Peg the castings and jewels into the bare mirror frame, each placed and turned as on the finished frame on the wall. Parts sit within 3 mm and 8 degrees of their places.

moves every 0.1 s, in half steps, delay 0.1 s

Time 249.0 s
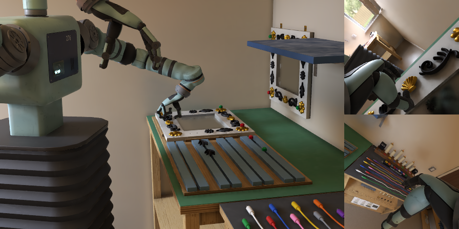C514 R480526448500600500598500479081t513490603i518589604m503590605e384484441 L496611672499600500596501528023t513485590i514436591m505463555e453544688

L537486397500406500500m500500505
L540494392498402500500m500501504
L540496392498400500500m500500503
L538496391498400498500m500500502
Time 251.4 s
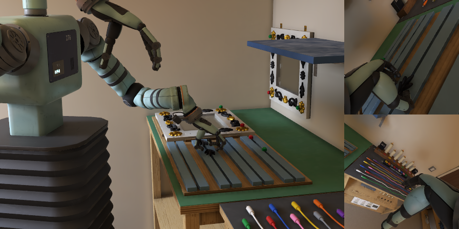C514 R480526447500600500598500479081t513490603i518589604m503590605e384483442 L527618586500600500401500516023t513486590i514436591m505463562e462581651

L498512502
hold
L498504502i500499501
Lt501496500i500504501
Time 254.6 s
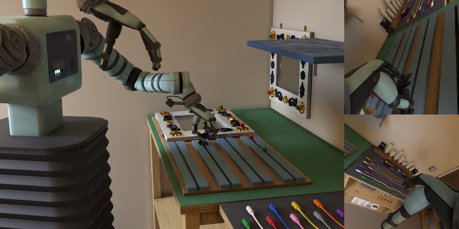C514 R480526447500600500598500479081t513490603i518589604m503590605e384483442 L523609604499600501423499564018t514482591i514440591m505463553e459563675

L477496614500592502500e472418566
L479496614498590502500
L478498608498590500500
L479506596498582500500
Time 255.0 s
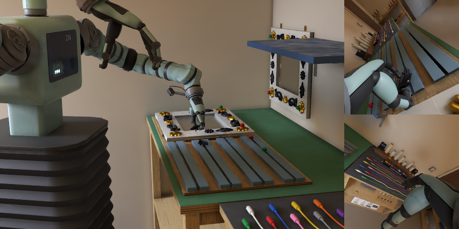C514 R480526448500600500598500479081t513490603i518589604m503590605e384483441 L519608628500600501481499598018t514482591i514440591m505463553e454551685

L481518582498570500500
L487526553500544500500
L494526521502518502500
L495516505
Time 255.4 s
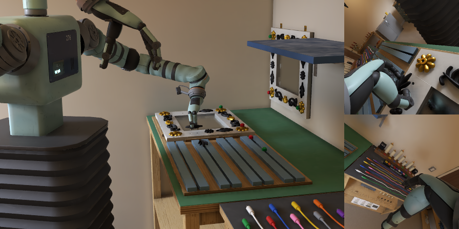C514 R480526448500600500598500479081t513490603i518589604m503590605e384483441 L517613640501600500515500599018t514482591i514440591m505463553e455552684

hold
hold
hold
L500502500
L500504500
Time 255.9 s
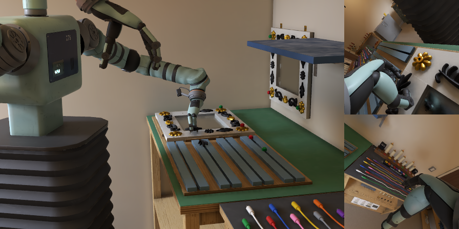C514 R480526448500600500598500479081t513490603i518589604m503590605e384483442 L516615640500600501516499599018t514482591i514440591m505463553e456553683

L498506500
L498506500
hold
hold
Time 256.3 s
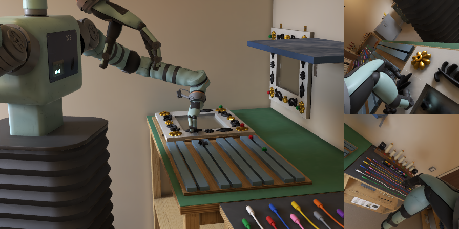C514 R480526448500600500598500479081t513490603i518589604m503590605e384483441 L516617640500600500516500599018t514482591i514440591m505463553e456554682

hold
L498504502
L498508502t500495498i501505498m500499499
L498504500t500498499i500502499m500499500
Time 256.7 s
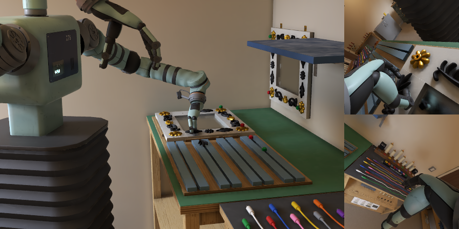C514 R480526448500600500598500479081t513490603i518589604m503590605e384483442 L516618640500600501516500599018t514482591i514440591m505463553e456554682

Lt500501500i500499500m500501500
Lt500502500m500501501
Lt500503500i500498500
Lt500503500i500497500
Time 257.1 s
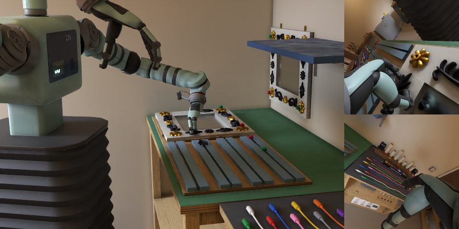C514 R480526448500600500598500479081t513490603i518589604m503590605e384483442 L516618640500600501516499599020t514484591i514439591m505463553e456555682

Li500496500
hold
Li499497500
hold
Lt499501500i499499501
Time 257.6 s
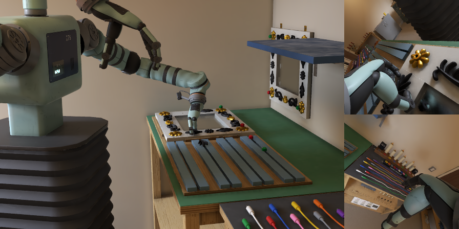C514 R480526447500600500598500479081t513490603i518589604m503590605e384483441 L516618640500600501516499599024t513486591i513435591m505463554e456555682

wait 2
L498480500500502500500i500500501
L501462496500508500500t500499500
L505452476500536500500m500500503
L509454457500568500500i500501499m500500505
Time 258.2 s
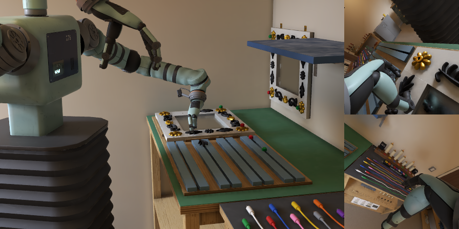C514 R480526448500600500598500479081t513490603i518589604m503590605e384483441 L517613639500600501522499598025t513487591i513435592m505463554e460552681

L513472444500588500500m500500505
L517488436500600500500m500500505
L517494434500604500500m500500504
L515496436500602500500
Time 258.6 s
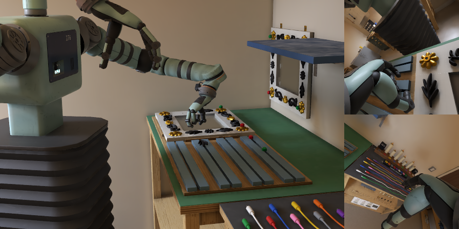C514 R480526448500600500598500479081t513490603i518589604m503590605e384483441 L519608628500600500573500569023t513486591i513436591m505464559e473552670

L512504439500594500500
L511514447502582500500
L506524469502554498500e528504442
L500528488500524498500e510510469
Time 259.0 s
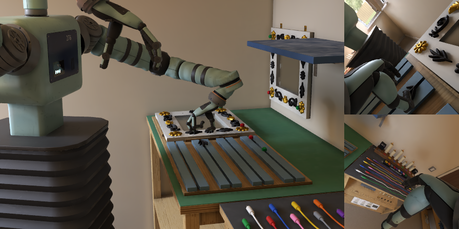C514 R480526447500600500598500479081t513490603i518589604m503590605e384483442 L523610615499600500600501504023t513486591i513436591m505464562e487552651

L498518498
hold
L498498502500500500500
L498498502
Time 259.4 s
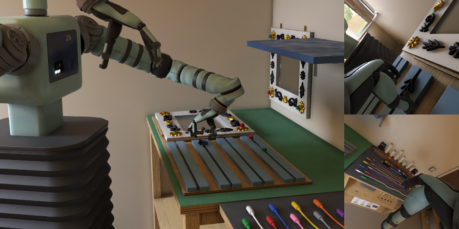C514 R480526447500600500598500479081t513490603i518589604m503590605e384483442 L523614613500600500600500493023t513486591i513436591m505464562e488554647

hold
L498502500
L500506498500502500500
L500508498
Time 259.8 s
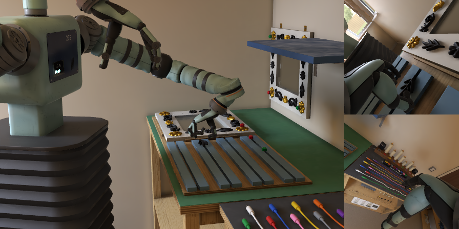C514 R480526447500600500598500479081t513490603i518589604m503590605e384483442 L523615612500600500600500492023t513486591i513436591m505464562e488554646

L500510500
L498512502
L498512502
L498512502
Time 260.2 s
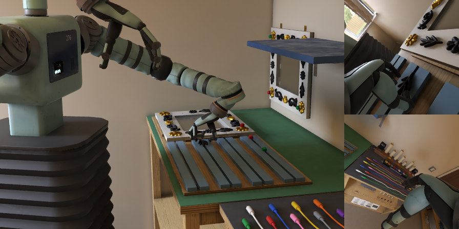C514 R480526447500600500598500479081t513490603i518589604m503590605e384483442 L523618612499600500600501492023t513486591i513436591m505464562e488556644

L498512502
hold
Lt501498500i500502501
Lt501496500i501504501
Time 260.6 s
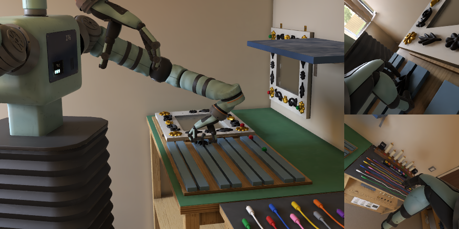C514 R480526447500600500598500479081t513490603i518589604m503590605e384483442 L523620612500600500600500492023t513486590i514436591m505464562e488557643

hold
Li500504501
Lt500498500i500504501
Li500504501
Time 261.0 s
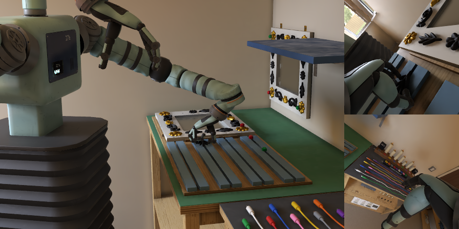C514 R480526447500600500598500479081t513490603i518589604m503590605e384483442 L523620612500600500600500492018t514483590i514439591m505464562e488557643

Lt500501500i500501500
Lt500497500i500503500m500500499
L500504502t501494499i501505499m500500497
Li501506499
Lt500493499i501507499m500500497
L500502502m500500497
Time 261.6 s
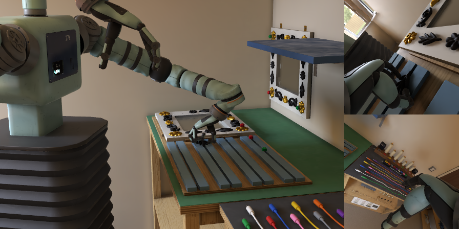C514 R480526447500600500598500479081t513490603i518589604m503590605e384483441 L523620612500600500600500492018t514482590i514440591m505464559e488557643

L500500502
hold
L498498502m500500497
L498494502
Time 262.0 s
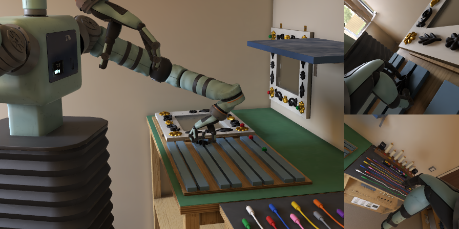C514 R480526447500600500598500479081t513490603i518589604m503590605e384483442 L523620612500600500600500492018t513482591i514440591m505464556e488557643

L500492502
L498490502
L498490502i501507497m500499499
L498492502
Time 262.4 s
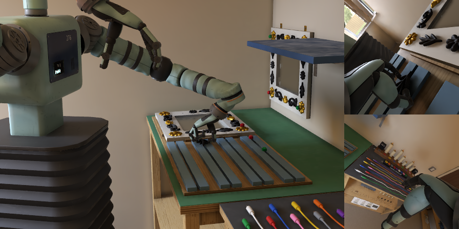C514 R480526447500600500598500479081t513490603i518589604m503590605e384483442 L523618612500600500600500492018t513482591i514440592m505463554e488556644

hold
hold
hold
Le496508497
Le491520494
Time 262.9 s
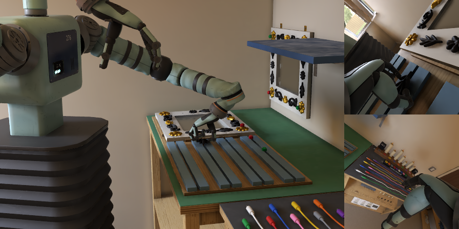C514 R480526447500600500598500479081t513490603i518589604m503590605e384483442 L523618612500600500600500492018t513482591i514440591m505463553e488556644

Le490526490
L498494502e490522490
L497480504e497500504
L498462508500494500500e506476520
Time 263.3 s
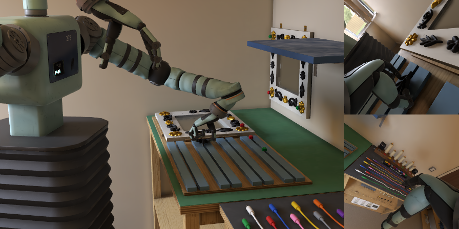C514 R480526447500600500598500479081t513490603i518589604m503590605e384483442 L523618612500600500600500492018t513482591i514440591m505463553e486560643

L494454529500466500500
L489456555500432500500
L485472573498410500500
L482488580498400502500
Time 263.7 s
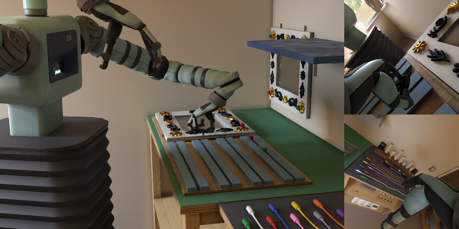C514 R480526447500600500598500479081t513490603i518589604m503590605e384483442 L523609618500600501598500518018t513482591i514440591m505463553e484555654

L483496584498394502500
L483498584500394500500e408510579
L483498582500396500500
L484498580498396500500
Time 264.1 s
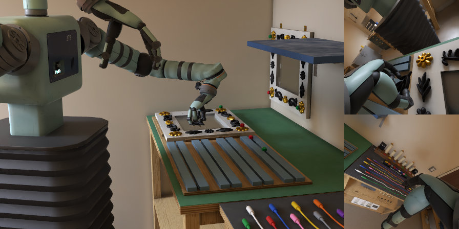C514 R480525448500600500598500479081t513490603i518589604m503590605e384483442 L519608638500600500547500588018t513482591i514440591m505463553e461556678

L484498580498394500500
L484498580498396500500
L482500580500396500500
L482500580500396500500
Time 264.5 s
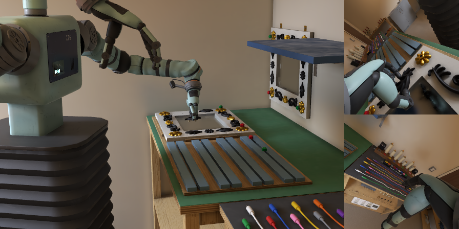C514 R480526448500600500598500479081t513490603i518589604m503590605e384483441 L516608654500600499479501598018t513482591i514440591m505463553e443554688

L484498580500394498500e411470525
L484498578500394498500e425466519
L482498578500396498500e440464514
L482498578500396498500e450482506
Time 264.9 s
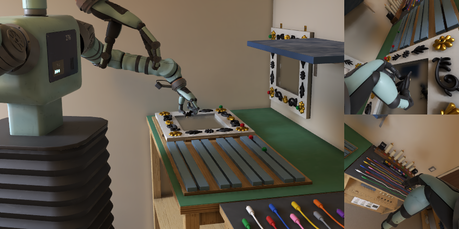C514 R480526448500600500598500479081t513490603i518589604m503590605e384483441 L513608673501600500415501552018t513482591i514440591m505463553e424547694

L484498578500396498500e459522492
L486500579500394498500e469552481
L486500581500392500500e488560477
L485500583502392500500e509560475
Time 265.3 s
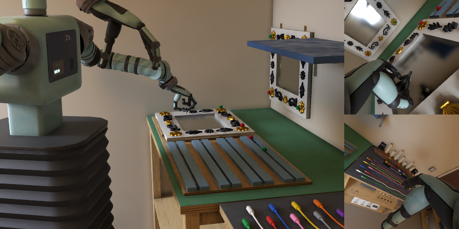C514 R480526448500600500598500479081t513490603i518589604m503590605e384483441 L510608692502600500406502466018t513482591i514440591m505463553e415552692

L486500581504392501500
L484502578502394502500
L485510574502400502500
L487520565504410503500
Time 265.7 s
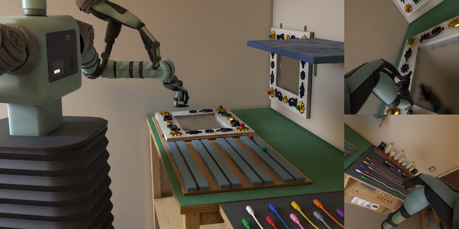C514 R480526448500600500598500479081t513490603i518589604m503590605e384483441 L507608711502600501459501409018t513482591i514440591m505463553e423563687

L492530541504440503500
L497534516502474502500
L498524502500492502500
hold
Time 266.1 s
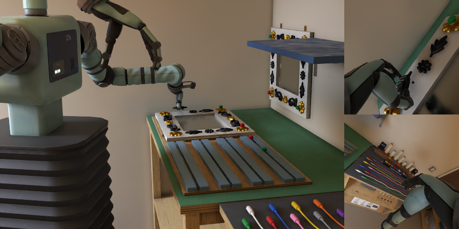C514 R480526448500600500598500479081t513490603i518589604m503590605e384483441 L505614719501600502495502400018t513482591i514440591m505463553e429567683

hold
L498498498
hold
hold
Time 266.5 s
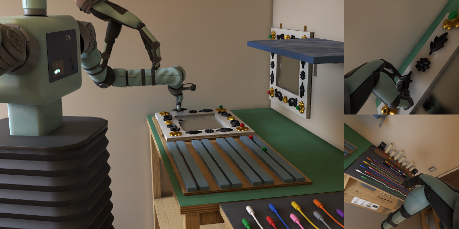C514 R480526448500600500598500479081t513490603i518589604m503590605e384483441 L505615718500600502496502400018t513482591i514440591m505463553e430568683

hold
L498498498
hold
hold
L498500498498502500500
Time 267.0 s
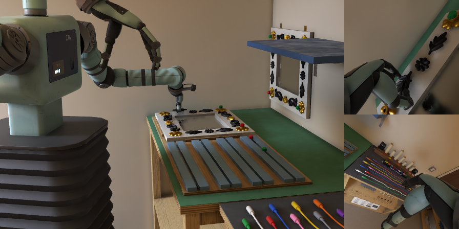C514 R480526448500600500598500479081t513490603i518589604m503590605e384483441 L505615718500600502496502400018t513482591i514440591m505463553e430568683

L498502498496502499500
L500504500
L500506500
L498504500
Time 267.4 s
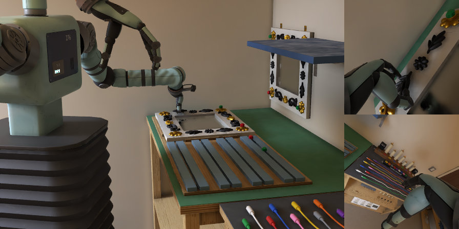C514 R480526448500600500598500479081t513490603i518589604m503590605e384483441 L505616718500600500495500400018t513482591i514440591m505463553e430568683

hold
hold
hold
L498500500
L498506500t501495498i501505498
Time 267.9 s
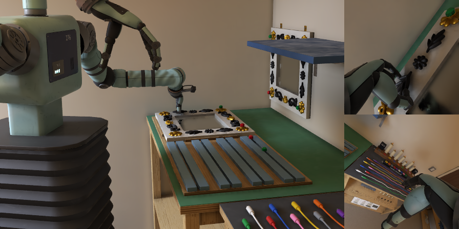C514 R480526448500600500598500479081t513490603i518589604m503590605e384483441 L505617718500600500495500400018t513482591i514440591m505463553e430568683

Lt500498500i500502500
Lt500501500i500499500
Lt500502500
Lt500503500i500498500
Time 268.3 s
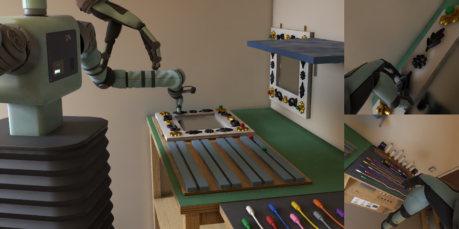C514 R480526448500600500598500479081t513490603i518589604m503590605e384483441 L505618718500600500495500400019t513482591i514440591m505463553e430568682

Lt499503500i499497500
hold
L500498500t499502500i499497500
Lt500501500
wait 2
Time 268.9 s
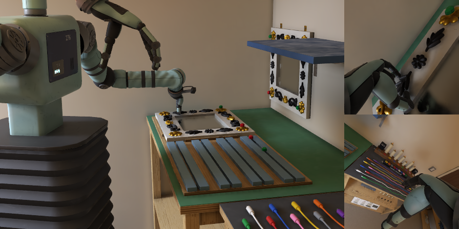C514 R480526448500600500598500479081t513490603i518589604m503590605e384483441 L505618718500600500495500400024t512486591i513436591m505463553e430568682

L498478500
L498458500e496486511
L498452500m500501504
L498456500m500500505
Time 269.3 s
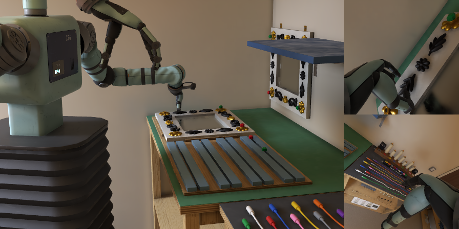C514 R480526448500600500598500479081t513490603i518589604m503590605e384483441 L505611718500600500495500400024t513486591i513435591m505463554e429566684

L500472500t501499500m500500505
L500488500m500500505
hold
Lm500500503
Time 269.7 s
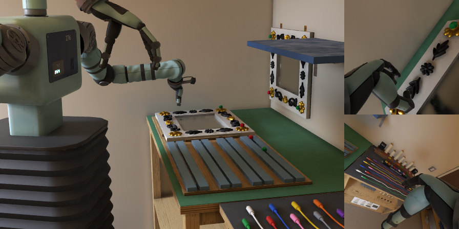C514 R480526448500600500598500479081t513490603i518589604m503590605e384483441 L505608718500600500495500400024t513486591i513435591m505463560e429566684

hold
Lt500502503i500498505m500500504
Lt501508510i501490512m499498518
Lt502517513i504481513m499481536
Lt502522509i504482508m500454538
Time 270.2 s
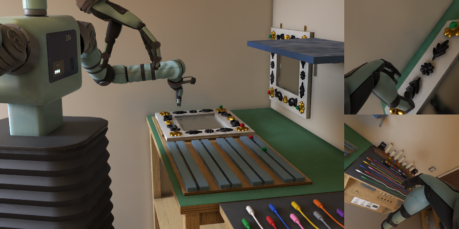C514 R480526448500600500598500479081t513490603i518589604m503590605e384483441 L505608718500600500495500400032t514490597i513428601m505463574e429566684

Lt499516503i505490502m501455524
Lt498508500i504495499m501468508
Lt498504499i503497499m501483500
hold
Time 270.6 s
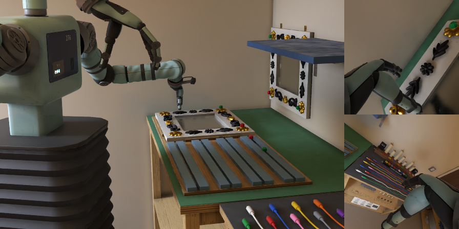C514 R480526448500600500598500479081t513490603i518589604m503590605e384483441 L505608718500600500495500400080t514509604i519413605m505419606e429566684

Lm500496499
hold
hold
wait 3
L504486489500504500500t500494501i500504501m500502500
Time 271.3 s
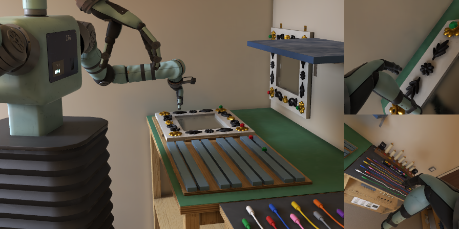C514 R480526448500600500598500479081t513490603i518589604m503590605e384483441 L505608718500600500495500400081t513511603i520411604m505411605e429566684

L511476474500510500500t500488501i500511501m500508500
L527480448500522500500t500484501i500515501m500512500
L541488420500532500500t500487500i500513500m500512500
L550492404498538500500t499488500i500512500m500512500
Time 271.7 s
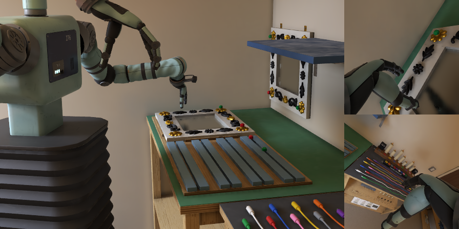C514 R480526448500600500598500479081t513490603i518589604m503590605e384483441 L510605709500600500483500402063t513498605i520424605m505420605e430566684

L554494397498540500500t499487500i500512500m500512500e529506489
L556496395500542500500t500485500i500512500m500512500e535506489
L556498395500542500500i500511500m500512500e540508486
L556498395498542500500t500497500i500505500m500511500
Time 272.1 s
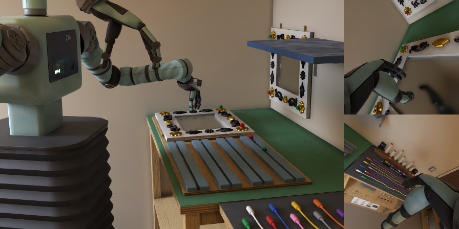C514 R480526448500600500598500479081t513490603i518589604m503590605e384484441 L523605684500600501450501413030t513480605i520440605m505436605e439568680

L556496395498542500500t500497500i500504500m500505500
L556496395498542500500t500501500i500501500m501500500
L554496395498542500500t500496499i500504499m500501499
L554496395498542500500t500498500i500501500m500502500
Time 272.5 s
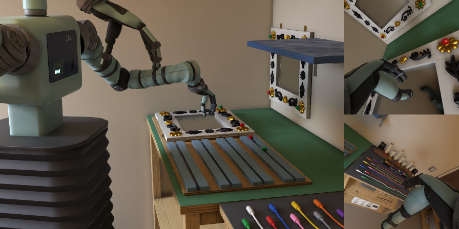C514 R480526448500600500598500479081t513490603i518589604m503590605e384483442 L535605660500600501426500433024t513479604i520444605m506441605e450570674

L556496395498542500500t500497500i500502500m500502500
L556496395498544498500t501493498i499503499m500504499
L554498395498544498500t500501500i500499500m500501500
L556496395498542500500
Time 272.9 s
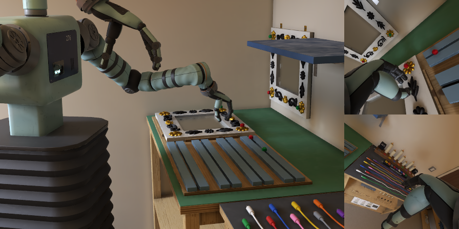C514 R480526447500600500598500479081t513490603i518589604m503590605e384483442 L546605640500600500410500457016t513474604i520446605m505444605e459571668

L556496395498542500500t499504501
L554496395498542500500
L556496395498542498500
L556498395498542498500
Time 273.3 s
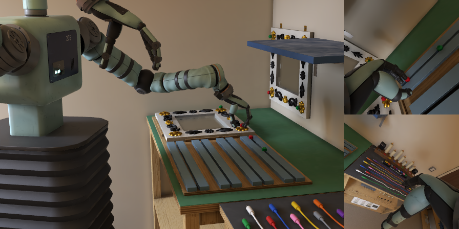C514 R480526447500600500598500479081t513490603i518589604m503590605e384483442 L560605613500600500400500491021t513478604i520444605m505444605e475569653

L556498397500542500500
L550506404500538500500
L543514419498534498500
L526524450498522498500
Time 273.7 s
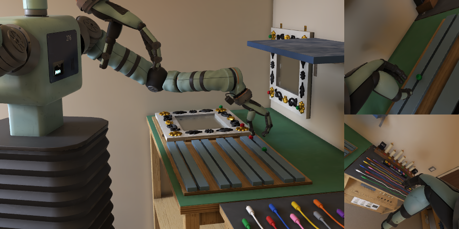C514 R480526447500600500598500479081t513490603i518589604m503590605e384483442 L570606594499600501401499517021t513478604i520444605m505444605e484565640

L510528480
L501518496498502498500
hold
hold
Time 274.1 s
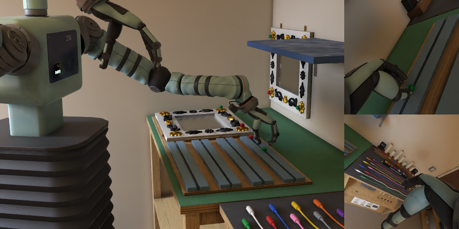C514 R480526447500600500598500479081t513490603i518589604m503590605e384483442 L572611589500600500403500524021t513478604i520444605m505444605e486564634

hold
hold
hold
hold
L497496504
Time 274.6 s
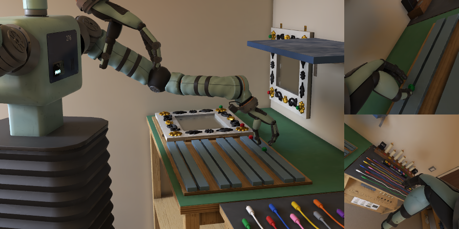C514 R480526447500600500598500479081t513490603i518589604m503590605e384483442 L572611589500600500403500524021t513478604i520444605m505444605e486564634

hold
hold
hold
L500506502
L498516502
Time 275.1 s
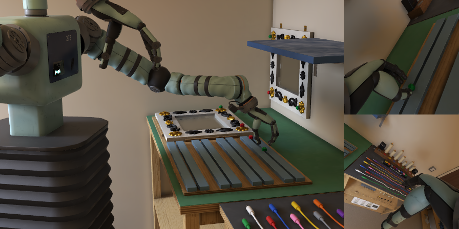C514 R480526447500600500598500479081t513490603i518589604m503590605e384483442 L572611589500600500403500524021t513478604i520444605m505444605e486564634

L498518502
L498514502
L498510502
L498506502
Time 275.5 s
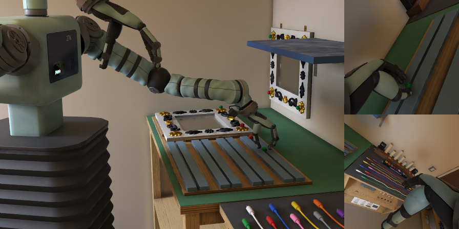C514 R480526447500600500598500479081t513490603i518589604m503590605e384483442 L572615589500600500403500524021t513478604i520444605m505444605e486565633

hold
hold
Lt500497500i500502500m500502500
Lt500495500i500505500m500505500
hold
